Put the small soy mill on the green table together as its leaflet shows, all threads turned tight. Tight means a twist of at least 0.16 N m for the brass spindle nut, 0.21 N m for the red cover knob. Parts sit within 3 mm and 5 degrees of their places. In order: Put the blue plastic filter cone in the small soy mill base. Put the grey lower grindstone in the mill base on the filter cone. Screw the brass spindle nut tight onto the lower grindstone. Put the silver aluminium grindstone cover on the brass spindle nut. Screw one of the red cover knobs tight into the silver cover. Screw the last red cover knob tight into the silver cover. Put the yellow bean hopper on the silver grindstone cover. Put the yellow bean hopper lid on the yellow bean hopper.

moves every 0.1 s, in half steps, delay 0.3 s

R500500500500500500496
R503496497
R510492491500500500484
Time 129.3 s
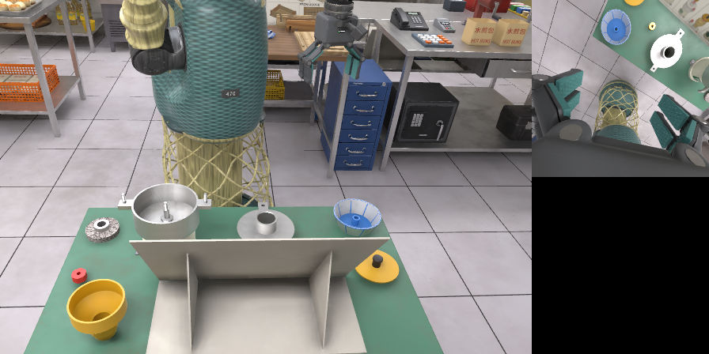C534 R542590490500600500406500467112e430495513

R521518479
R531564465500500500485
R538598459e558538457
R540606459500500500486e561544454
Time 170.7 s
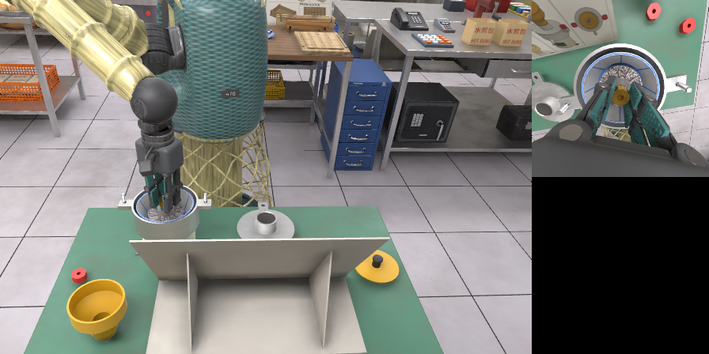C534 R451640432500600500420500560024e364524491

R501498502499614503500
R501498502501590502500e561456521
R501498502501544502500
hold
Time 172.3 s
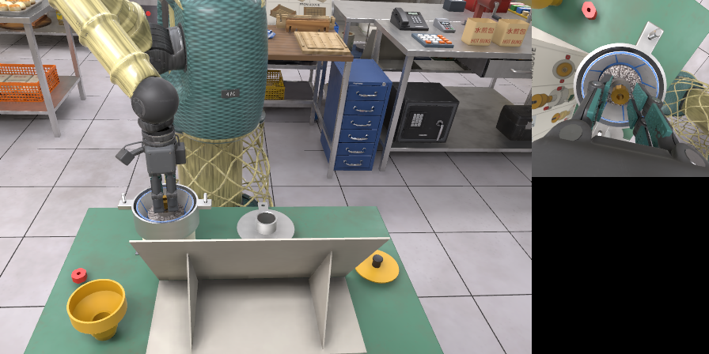C534 R451640432500600500458500591037e371518494

R500500500500388500500
R500500500502390499500e459552481
R503500501502392499500
R501500502502390499500e468544485
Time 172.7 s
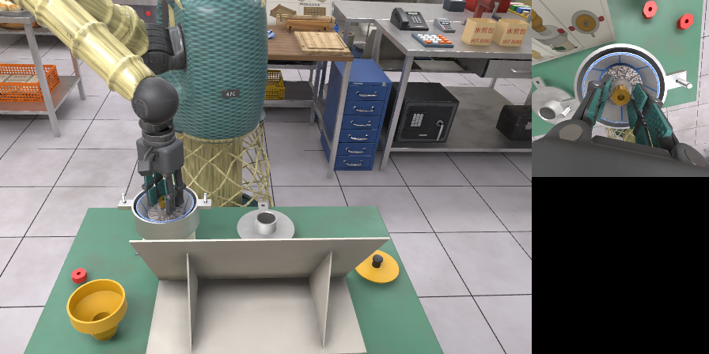C534 R451640432500600500404500528037e360530489

R501500502500390500500e470544484
R500500500500392500500
R500500500502394499500e479538488
R503500501502396499500
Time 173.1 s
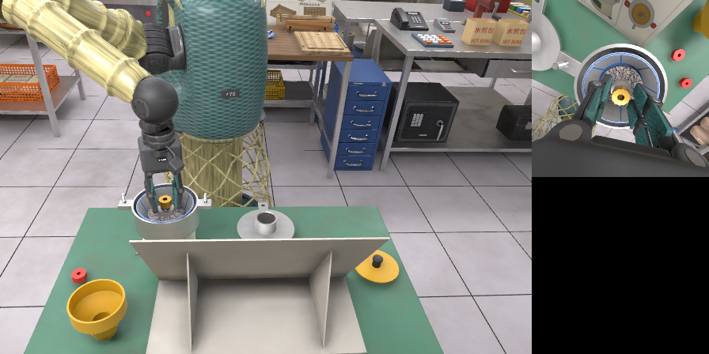C534 R451640432500600500415500448037e353540485

R500500500500396500500e482534491
R500500500500396500500
R501500502502396499500e485532492
R503500501502396499500
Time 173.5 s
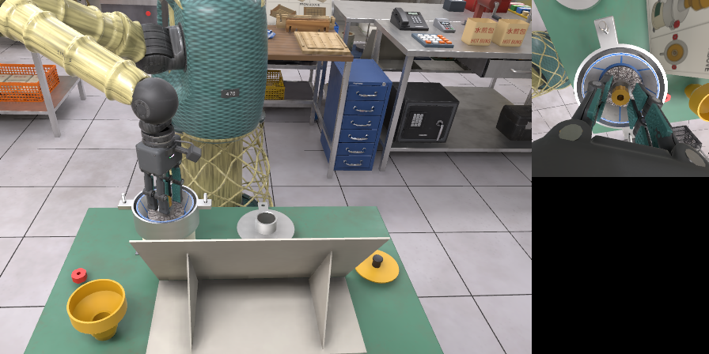C534 R451640432500600500477500403037e349547483

R502500499500396500500e486526494
R502498499499396498500
R501500502500396500500e487526493
R501500502500396500500
